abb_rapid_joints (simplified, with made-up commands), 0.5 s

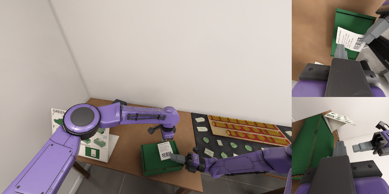R joints 97 59 18 110 -147 70 -103, 373 -167 139, 30 95 -3, 7 1 100, 0. L joints 103 -9 66 74 -48 -82 16, 455 -127 189, 3 0 -100, -100 -9 -3, 0. Torso joints 839. Base. Camera 136 -5 766, 78 -4 -63, -5 -100 0
T_ROB_R: MoveAbsJ [97.0,59.0,18.3,109.7,-146.9,70.5,-102.8], v10, fine, tool0;
T_ROB_R: g_MoveTo 0.0;
T_ROB_L: MoveAbsJ [102.6,-8.9,66.3,74.0,-48.1,-82.3,16.0], v10, fine, tool0;
T_ROB_L: g_MoveTo 0.0;
Set_torso [839.1];
Set_base [0.0,0.0,0.0];

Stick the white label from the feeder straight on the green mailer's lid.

T_ROB_R: MoveAbsJ [94.1,56.5,18.9,106.9,-146.3,71.8,-101.4], v30, fine, tool0;
T_ROB_L: MoveAbsJ [99.5,-9.6,65.6,72.6,-50.9,-81.1,15.7], v30, fine, tool0;
T_ROB_L: g_MoveTo 0.4;
